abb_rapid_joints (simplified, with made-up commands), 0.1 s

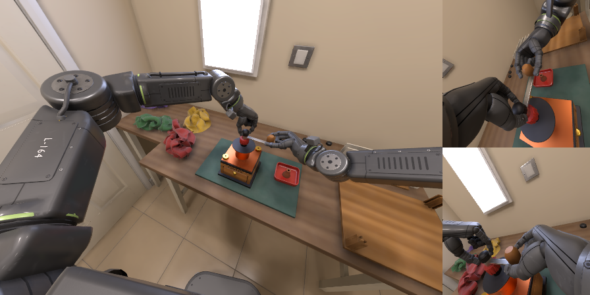R joints 120 47 -143 121 150 30 32, 545 -84 229, 22 91 -36, 97 -24 0, 18, tips 13 18 104, 13 61 105, 5 36 62, -8 34 56, -18 33 50. L joints 106 26 -103 87 107 -48 -5, 566 0 235, 0 1 -100, -48 88 1, 11, tips 14 -22 104, 13 -54 105, 6 -37 55, -8 -34 49, -18 -34 44. Torso joints 702. Base. Camera 135 14 575, 70 13 -70, 18 -98 0
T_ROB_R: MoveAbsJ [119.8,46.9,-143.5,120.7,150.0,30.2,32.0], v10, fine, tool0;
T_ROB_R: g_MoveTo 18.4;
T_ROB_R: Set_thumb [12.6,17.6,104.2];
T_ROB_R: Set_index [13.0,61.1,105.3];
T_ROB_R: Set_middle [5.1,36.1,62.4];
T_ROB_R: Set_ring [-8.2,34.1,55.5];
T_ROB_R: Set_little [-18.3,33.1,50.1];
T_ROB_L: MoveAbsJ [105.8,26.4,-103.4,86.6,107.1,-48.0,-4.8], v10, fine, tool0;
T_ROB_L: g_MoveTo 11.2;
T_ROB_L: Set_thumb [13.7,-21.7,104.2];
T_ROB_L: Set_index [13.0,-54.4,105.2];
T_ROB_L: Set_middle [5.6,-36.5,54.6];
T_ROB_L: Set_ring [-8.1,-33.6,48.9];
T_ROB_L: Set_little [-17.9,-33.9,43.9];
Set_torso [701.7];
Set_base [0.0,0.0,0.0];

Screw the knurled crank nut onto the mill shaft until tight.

T_ROB_R: MoveAbsJ [119.8,47.0,-143.5,120.8,149.9,30.3,32.0], v10, fine, tool0;
T_ROB_R: g_MoveTo 17.8;
T_ROB_R: Set_thumb [12.5,17.9,104.0];
T_ROB_R: Set_middle [5.8,36.2,62.0];
T_ROB_R: Set_ring [-9.0,34.1,55.6];
T_ROB_R: Set_little [-18.1,33.2,50.2];
T_ROB_L: MoveAbsJ [103.4,26.5,-100.5,84.3,110.9,-50.5,-14.5], v150, fine, tool0;
T_ROB_L: g_MoveTo 0.0;
T_ROB_L: Set_thumb [13.7,-22.7,103.7];
T_ROB_L: Set_index [13.5,-53.5,104.7];
T_ROB_L: Set_middle [5.6,-36.5,55.1];
T_ROB_L: Set_ring [-8.2,-33.7,49.3];
T_ROB_L: Set_little [-17.5,-33.5,44.2];
Set_base [0.1,-0.1,0.0];
